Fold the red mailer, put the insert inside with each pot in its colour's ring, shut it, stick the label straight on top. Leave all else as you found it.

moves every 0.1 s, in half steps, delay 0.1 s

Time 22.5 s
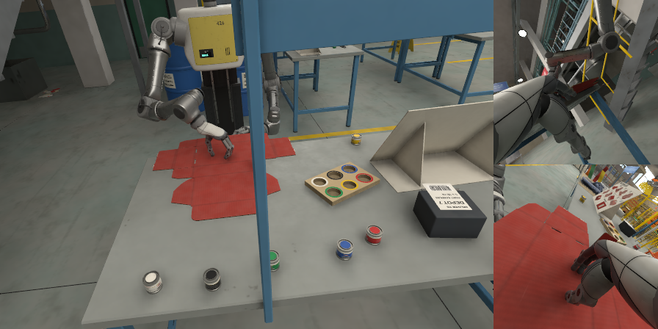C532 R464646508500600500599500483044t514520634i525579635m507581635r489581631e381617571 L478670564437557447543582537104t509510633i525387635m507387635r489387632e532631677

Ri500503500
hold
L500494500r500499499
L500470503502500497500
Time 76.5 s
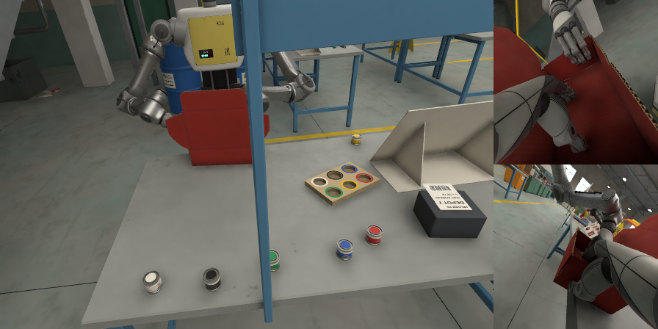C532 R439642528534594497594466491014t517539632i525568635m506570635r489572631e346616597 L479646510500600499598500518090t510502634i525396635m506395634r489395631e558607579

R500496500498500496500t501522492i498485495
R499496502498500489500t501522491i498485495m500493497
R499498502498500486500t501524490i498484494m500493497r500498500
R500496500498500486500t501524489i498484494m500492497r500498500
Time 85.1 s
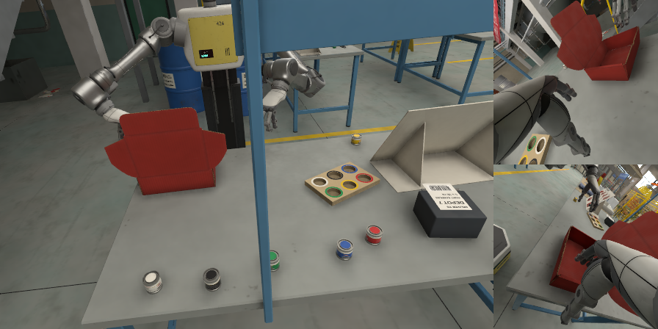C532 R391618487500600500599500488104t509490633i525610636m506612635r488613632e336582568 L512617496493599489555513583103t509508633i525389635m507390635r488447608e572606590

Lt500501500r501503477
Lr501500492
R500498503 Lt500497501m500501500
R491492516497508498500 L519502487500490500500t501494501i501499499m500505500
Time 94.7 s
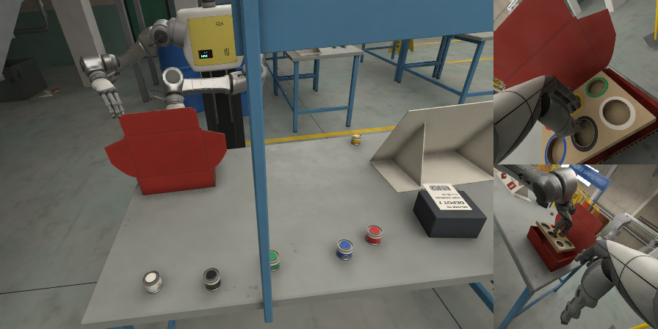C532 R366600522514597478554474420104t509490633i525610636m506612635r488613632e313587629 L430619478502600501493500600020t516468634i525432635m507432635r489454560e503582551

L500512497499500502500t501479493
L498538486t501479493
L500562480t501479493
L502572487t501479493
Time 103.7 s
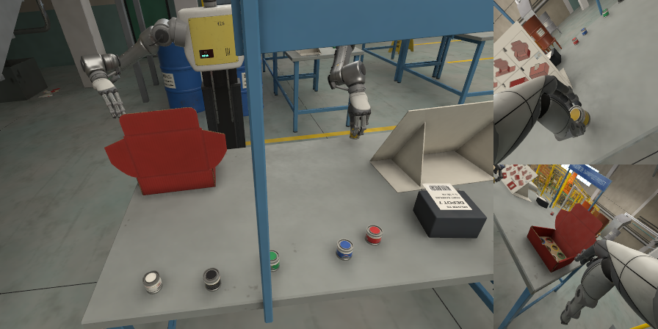C532 R367600522514597478554474420104t509490633i525610636m506612635r488613632e313587629 L601633517501600499495501600033t515474634i526426635m506424635r489455562e612558626

L394470496497518498500t500483496i499507498m500509497r500499499
L392478492496518499500t500482495i499508498m500510497
L393480491496516499500t500482495
L390480491497516500500t500482495
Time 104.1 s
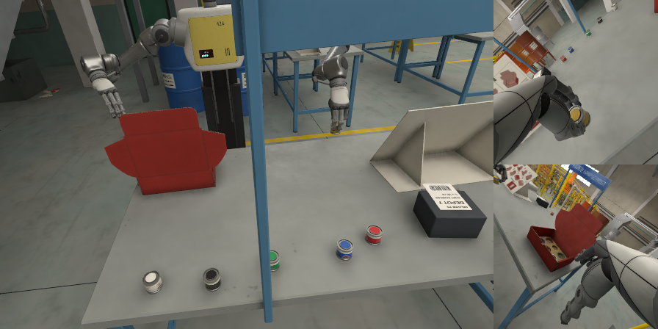C532 R366600522514597478554474420104t509490633i525610636m506612635r488613632e313587629 L579627515502600496507504600032t515474634i526426635m507424635r489454560e612559625

L390478491498516499500t500483496
L393478491497516498500t500483496
L394478489496516499500t500483496
L394478489496514499500t500483496
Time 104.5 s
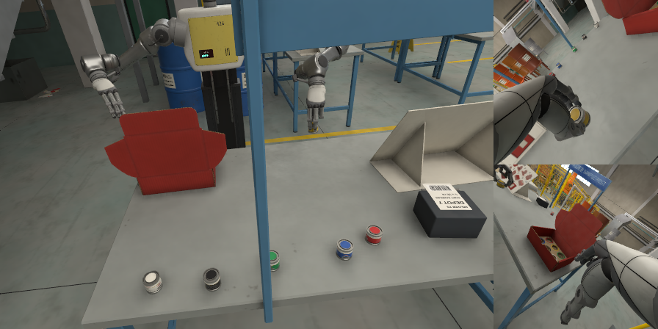C532 R366600522514597478554474420104t509490633i525610636m506612635r488613632e313587629 L556622513503600493519506598032t515473634i526426635m507424635r489454560e609566617

L393478491496514499500t500483496e472530440
L393476491496514499500t500482496
L394474492496514499500t500482496
L393474493496514499500t500482496
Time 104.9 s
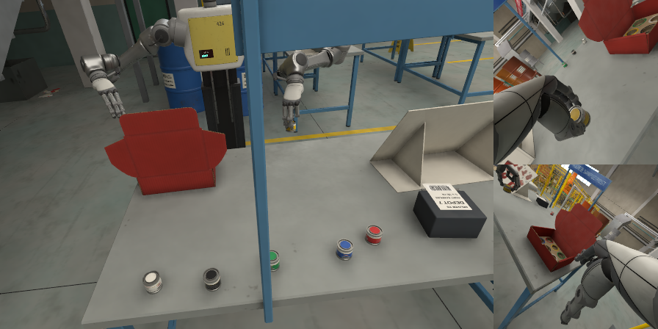C532 R366600522514597478554474420104t509490633i525610636m506612635r488613632e313587629 L533618510504599490529509595032t515474634i526426635m507424635r489454560e603573604

L394474496496512499500t500482496
L391474499496512499500t499485496i499506499m500508497
L393474501496512499500t499483496i499507499m500509497
L395474505496512499500t499482495m500510497
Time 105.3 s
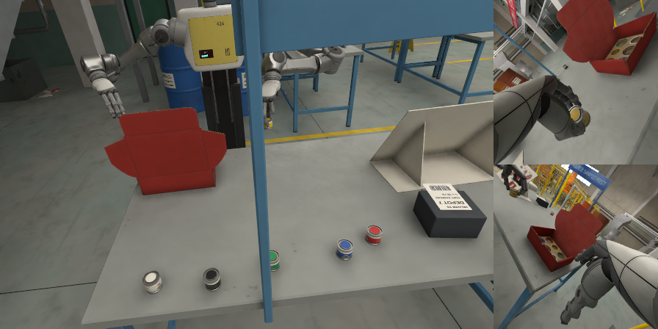C532 R366600522514597478554474420104t509490633i525610636m506612635r488613632e313587629 L510613509504599486537511592033t515474634i526426635m507424635r489454560e593580590

L394474509497512498500t499482495i499508498
L394474512497512498500t499482495e432508430
L397474516496510499500t499483495e429506435
L396476520496510499500t499483495e423508439
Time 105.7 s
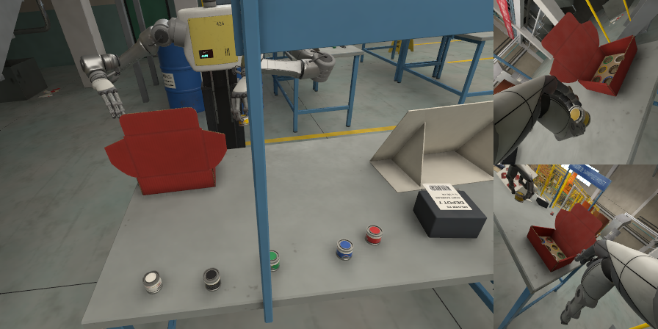C532 R366600522514597478554474420104t509490633i525610636m506612635r488613632e313587629 L488608511504599483545513588032t515473634i526426635m507424635r489454560e579584575

L396476523496510499500t499482495e417506441
L396476523496510499500t499482496e414502444
L397476521496508499500t499482496
L404478519497508498500t499482496
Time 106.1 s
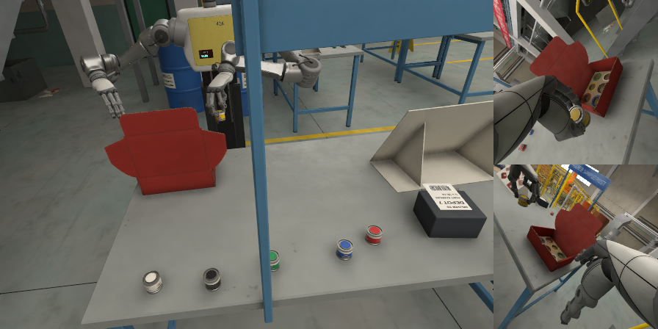C532 R366600522514597478554474420104t509490633i525610636m506612635r488613632e313587629 L465603515504598480551515585032t515474634i526426635m507424635r489454560e561585563

L439486512t499482495
Lt499482495
L503496502t499485496i499506498m500508497
Lt498488497i499504499m500507498
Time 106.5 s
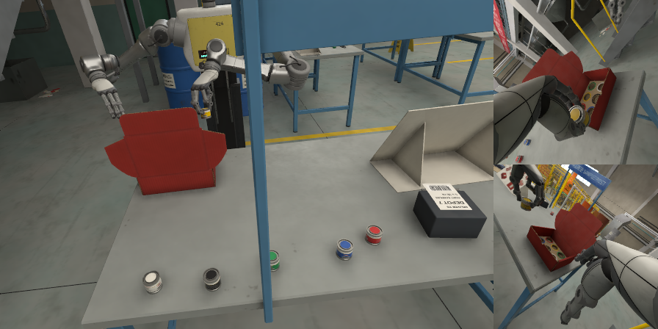C532 R366600522515597478554474420104t509490633i525610636m506612635r488613632e313587629 L454601517505598479554515583032t515474634i526426635m507424635r489454560e549585557

Lt498488497
Lt498488497
Lt498488497
Lt498488497
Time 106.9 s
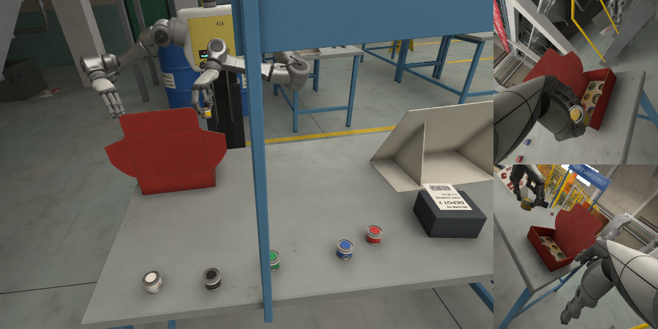C532 R366600522514597478554474420104t509490633i525610636m506612635r488613632e313587629 L454600516504598479554515583033t515474634i526426635m507424635r489454560e549585557

L504498501t498488497
Lt498488497
Lt498488497
Lt498488497
Lt498488497 B503502498
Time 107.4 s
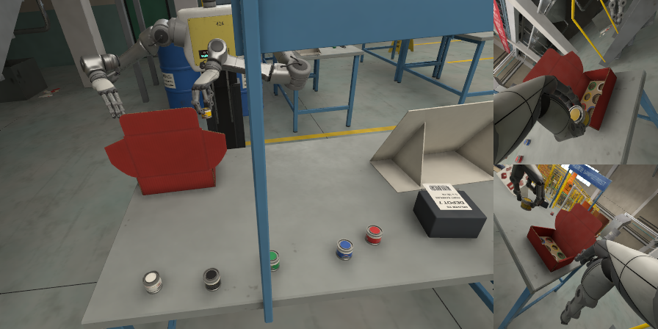C532 R366600522514597478554474420104t509490633i525610636m506612635r488613632e313587629 L454600516504598479554515583033t515474634i526426635m507424635r489454560e549585557

Lt498488497 B511506490
Lt498488497 B523512479
Lt498488497 B534518469
Lt498488497 B544523461
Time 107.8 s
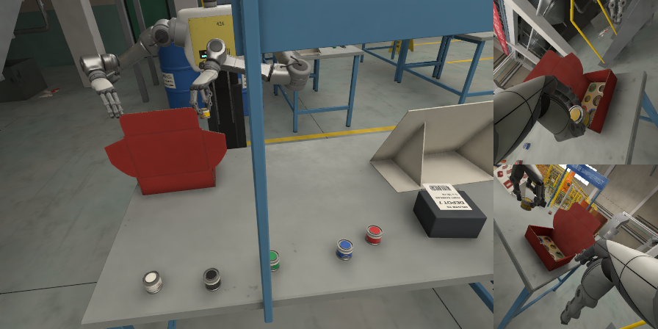C532 R365600521514596478552474419104t509490633i525610636m506612635r488613632e316587629 L453600513504598478556516581033t515474634i526426635m507424635r489454560e549585550

Lt498488497 B551526456
Lt498488497 B555528452
Lt498488498 B555528451
Lt498488498 B552526453
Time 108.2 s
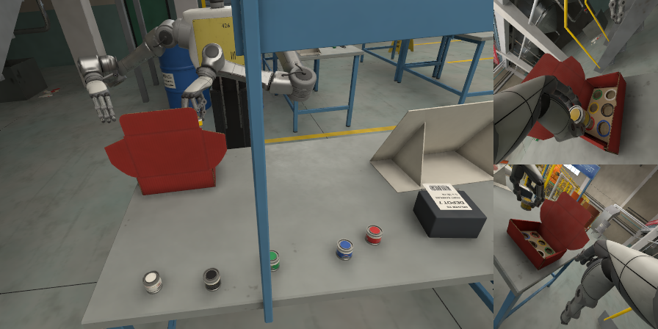C532 R361600513511597476541474413104t509490633i525610636m506612635r488613632e325587627 L447601493501598479566515574033t515474634i526426635m507424635r489454560e547585519

Lt498488497 B547524458
Lt498488497 B539520466
Lt498488497 B528515475
Lt498488497 B516508485
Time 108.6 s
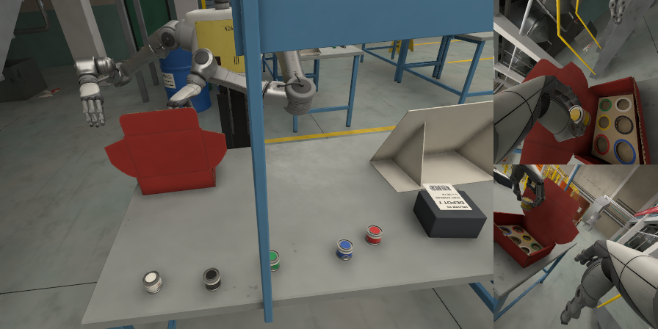C532 R355601506508597475530474408104t509490633i525610636m506612635r488613632e334587625 L438601476498598479574515565033t515474634i526426635m507424635r489454560e541585489

Lt498488497
Lt498488497
Lt498488497
Lt498488497
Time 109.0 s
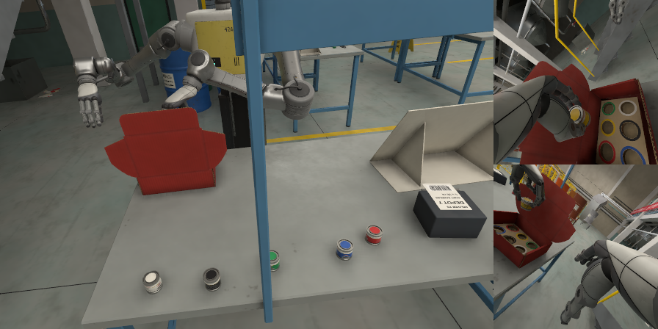C532 R354600506507597475527474407104t509490633i525610636m506612635r488613632e336587624 L436600474498598479576515563033t515474634i526426635m507424635r489454560e539585483

Lt498488497
Lt498488497
Lt497488497
Lt497488497
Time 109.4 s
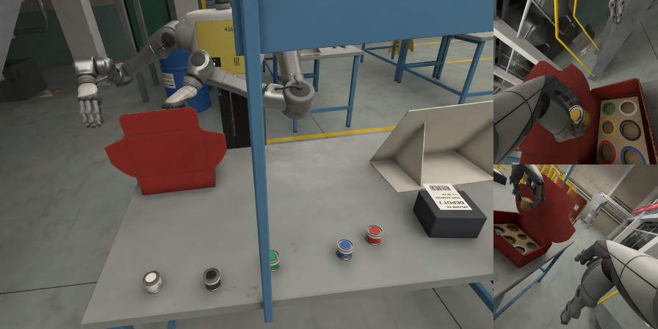C532 R354600505507597475527474407104t509490633i525610636m506612635r488613632e336587623 L436601473498598479576515563033t515474634i526426635m507424635r489454560e539585483

Lt497488497
Lt497488497
L501502498t497488497
L490532490497506500500t497488497
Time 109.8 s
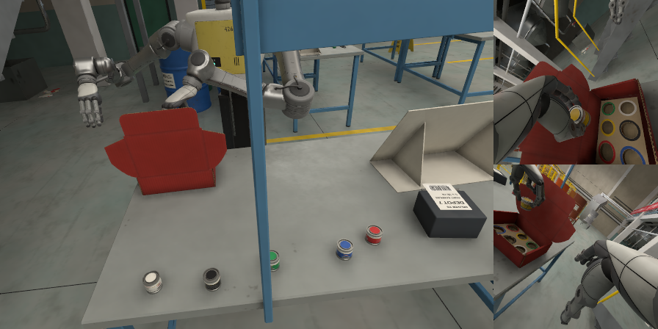C532 R354600506507597475527474407104t509490633i525610636m506612635r488613632e336587624 L436600473498598479576515563033t515474634i526426635m507424635r489454560e539585483

L474566481496514499500t497488497
L475586479497514500500t497487497i499505499m500508497
L483586483496508502500t498485497i499506499m500509497
L494556491t498483497i499507499
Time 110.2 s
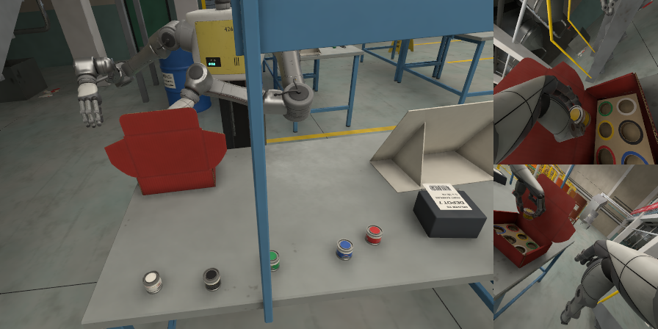C532 R354600506507597475527474407104t509490633i525610636m506612635r488613632e336587624 L432612470497597477580516557033t515474634i526426635m507424635r489454560e539589486

L500520500t498482496m500510497
Lt498482495
Lt498482495i499507498
L502502501t498483495
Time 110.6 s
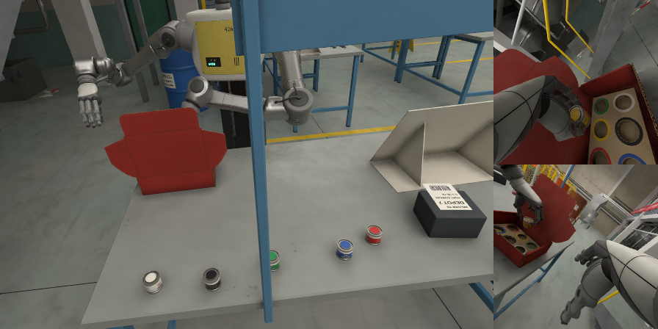C532 R354600506507597475527474407104t509490633i525610636m506612635r488613632e336587624 L431620469496597476581517556032t515474634i526426635m508424635r489454560e540593488

L503534500t498483495e505510506
L502568497500502500500t497485497i499506499m499509497
L505580496t497487497i499505499m499508497
L503570500t497487497
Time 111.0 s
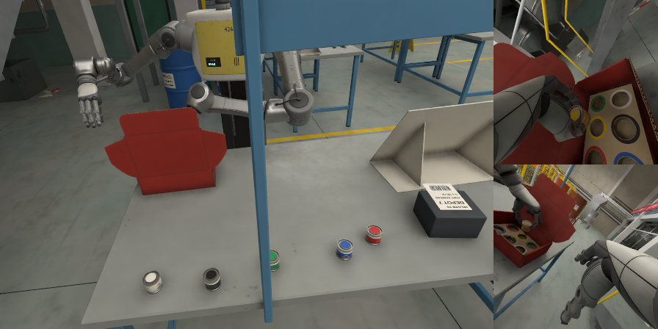C532 R354600506507597475527474407104t509490633i525610636m506612635r488613632e336587624 L430627468496597476581517556033t515474634i526426635m507424635r489454560e541596490

L502544507t497485496
L504518511t498483496i499507498m500509497
L504508505510500500500t498482495
L502508497522500497500t498482496m500510497
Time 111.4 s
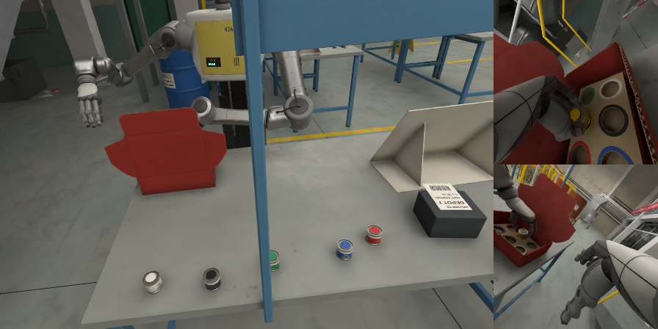C532 R354600506507597475527474407104t509490633i525610636m506612635r488613632e336587624 L431637469496597476582517555033t515474634i526426635m507425635r489454560e542601494

L500510490525500496500t498482496
L500510490522500497500t497482496
L500506493514500498500t497482496
Lt497482495
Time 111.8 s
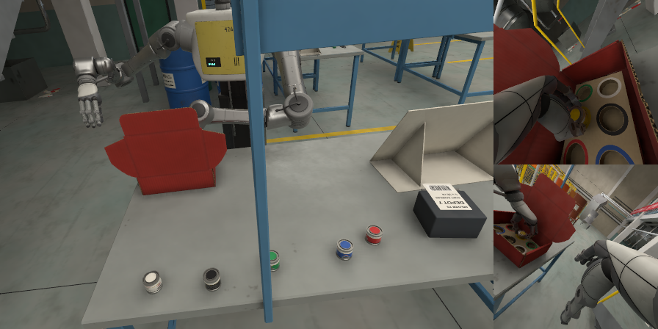C532 R354600506507597475527474407104t509490633i525610636m506612635r488613632e336587624 L431640468499600492582506557032t515474634i526426635m507425635r489454560e541598492

Lt497485496i499506499m500509497
Lt497488497i499504499m500507498
Lt497490498i499503499m500506498
Lt499496499i500501499m500502499
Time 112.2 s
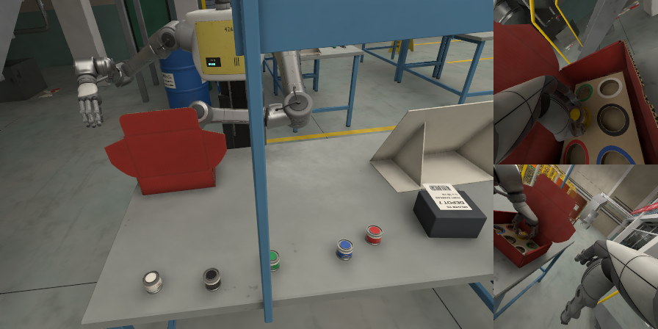C532 R354600506507597475527474407104t509490633i525610636m506612635r488613632e336587624 L431641467499600495582504557033t515474634i526426635m507424635r489454560e540598491

L502496501t500499500i501500500m499500500
L503494502t500501500i500499500m500499500
L503490502
L502458504t500501500i499499500m500499500e497476483
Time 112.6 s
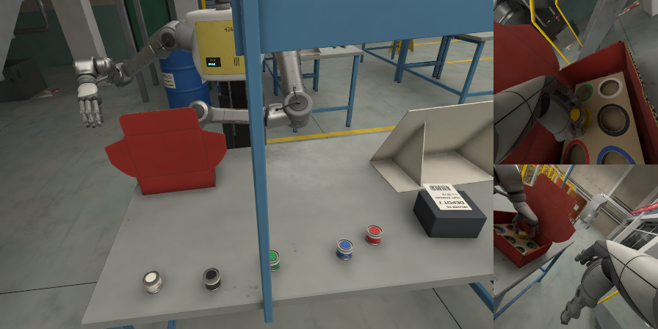C532 R354600506507597475527474407104t509490633i525610636m506612635r488613632e336587624 L431640467499600494582504557036t514476634i526425635m507423635r489454560e541598491

L503422510t500502500i500498500m500498500e496458472
L517408520500494500500t499506500i500494500m500494500r500501503
L539418531503486500500t499508500i500490501m500491500r500501506
L567446537503480500500t499509500i500489501m500491500r500503507
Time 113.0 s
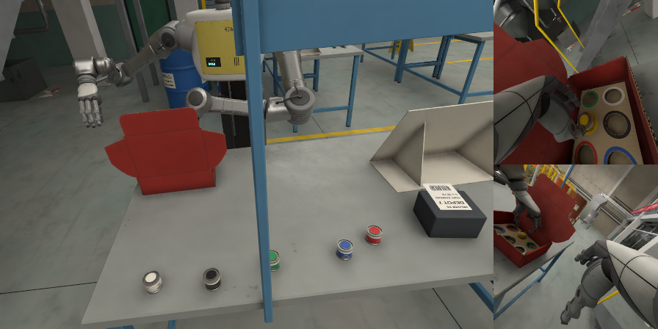C532 R354600506507597475527474407104t509490633i525610636m506612635r488613632e336587624 L432627469499600494581505559041t514478634i526422635m507420635r489454561e541592488

L590474539501478498500i500493500r500501506
L603494532501476498500r500501505
L608502522501476498500
L610508509501478498500e588502532
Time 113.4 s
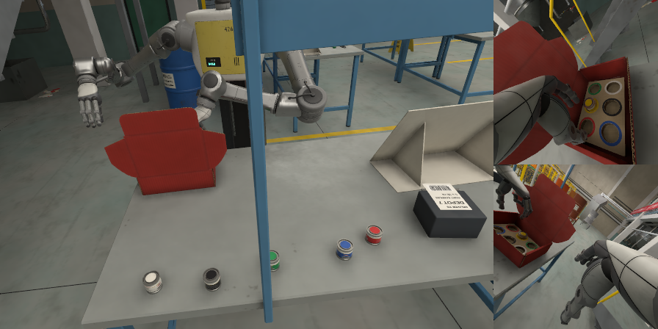C532 R354600506507597475527474407104t509490633i525610636m506612635r488613632e336587624 L449620476499600495571504571059t512487634i526412635m507412635r489456569e553593491

L608510498501478498500e591494535
L608514485501478498500e590492539
L607516477501478498500e588488542
L604516467501478498500e585480543
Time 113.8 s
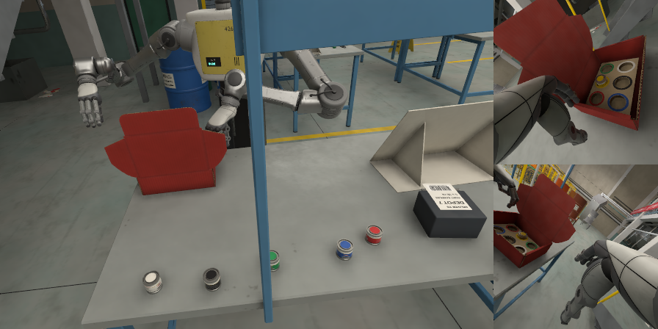C532 R354600506507597475527474407104t509490633i525610636m506612635r488613632e336587624 L471622476500600495558504581059t512487634i526411635m507411635r489457571e573593499

L600514459501478498500e579474541
L596514451500480500500e572470538
L590514445500480500500
L588514438500480500500
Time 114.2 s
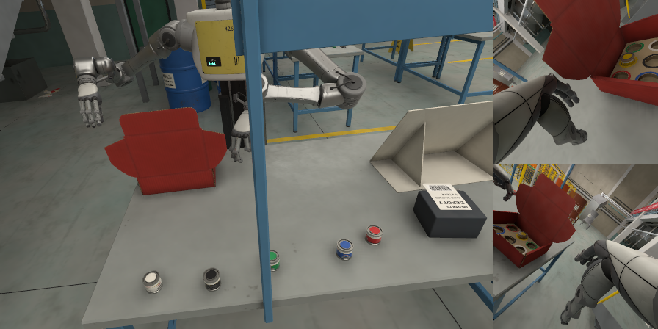C532 R354600506507597475527474407104t509490633i525610636m506612635r488613632e336587624 L492625467500600496545503589059t512487634i526411635m507411635r489457571e590588508

L583514434500482500500
L579514429500482500500
L576512424500482500500
L569510419500482500500
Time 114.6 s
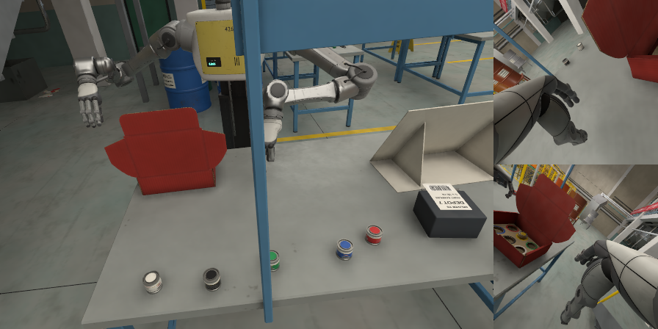C532 R354600506507597475527474407104t509490633i525610636m506612635r488613632e336587624 L510629453501600497532502595059t512487634i526411635m507411635r489457571e600582513

L566508417500482500500e505480494
L561508413500484500500e498484486
L558506411499484502500e490490483
L554504410497484500500
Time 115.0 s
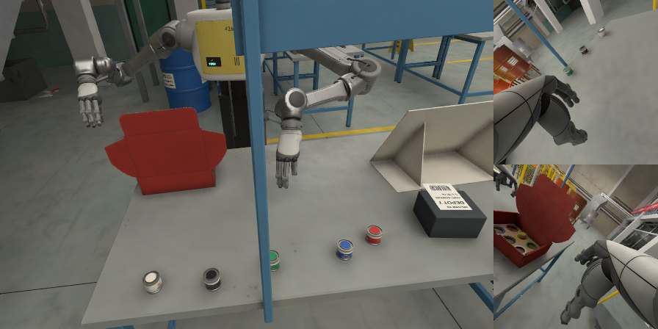C532 R354600506507597475527474407104t509490633i525610636m506612635r488613632e336587624 L524631435501600499520501598059t512487634i526411635m507411635r489457571e601578512

L549502410497484500500
L544504406500486500500
L542502402500486500500
L540500402498486499500
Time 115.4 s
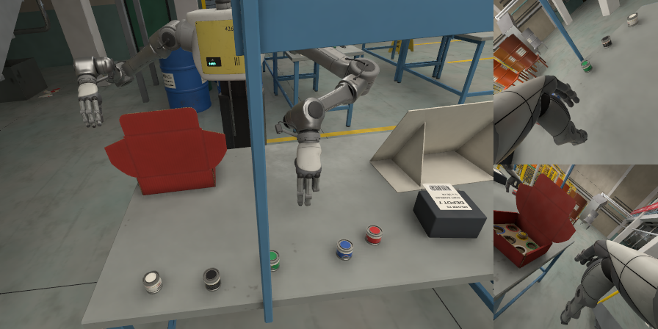C532 R354600506507597475527474407104t509490633i525610636m506612635r488613632e336587624 L534632415500600500509500600059t512487634i526411635m507411635r489457571e597577507

L540498402498486499500
L537496403498488499500
L537494403498488499500
L546494407498488499500
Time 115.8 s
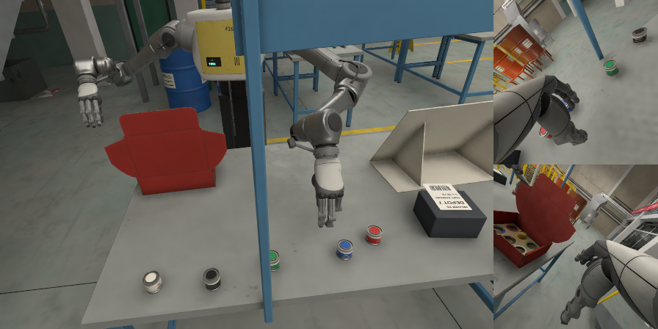C532 R354600506507597475527474407104t509490633i525610636m506612635r488613632e336587624 L543633393500600501499499600059t512487634i526411635m507411635r489457571e586576497

L552496416498488499500
L535496449
L513496482
hold
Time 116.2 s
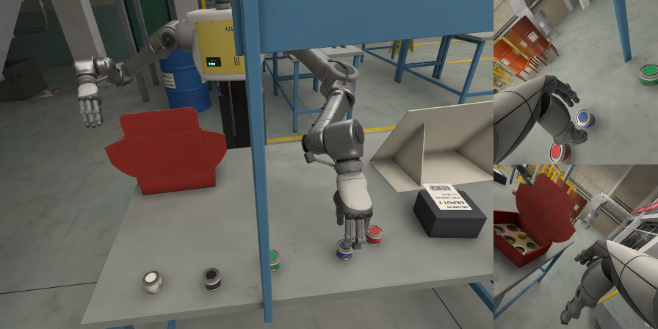C532 R354600506507597475527474407104t509490633i525610636m506612635r488613632e336587624 L552632376499600502492498600059t512487634i526411635m507411635r489457571e573573488

hold
hold
hold
L497500500
